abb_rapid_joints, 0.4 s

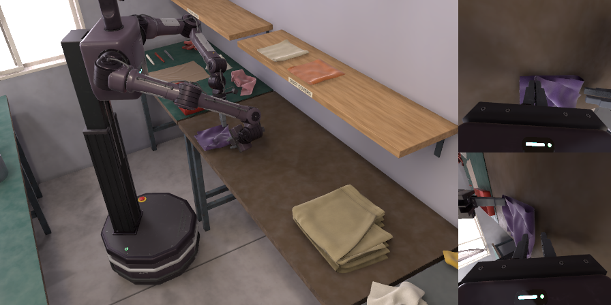R joints 74 6 -123 35 -59 66 86, 491 -44 33, -50 57 -65, 43 -49 -76, 26. L joints 71 47 -102 102 -49 -12 -14, 446 124 29, 10 -29 -95, 46 -83 31, 2. Torso joints 767. Base. Camera 646 -1655 1176, -8 80 -59, 100 5 -7
T_ROB_R: MoveAbsJ [73.8,6.1,-123.0,35.1,-58.7,65.7,85.7], vmax, fine, tool0;
T_ROB_R: g_MoveTo 25.5;
T_ROB_L: MoveAbsJ [71.0,47.1,-102.3,101.6,-48.8,-11.6,-13.9], vmax, fine, tool0;
T_ROB_L: g_MoveTo 1.7;
Set_torso [766.7];
Set_base [0.0,0.0,0.0];

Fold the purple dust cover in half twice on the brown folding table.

T_ROB_R: MoveAbsJ [72.3,7.4,-118.1,37.6,-59.7,61.4,85.9], vmax, fine, tool0;
T_ROB_L: MoveAbsJ [71.0,47.1,-102.3,101.6,-48.7,-11.6,-14.0], vmax, fine, tool0;
T_ROB_L: g_MoveTo 0.0;
Set_base [0.0,0.1,0.0];
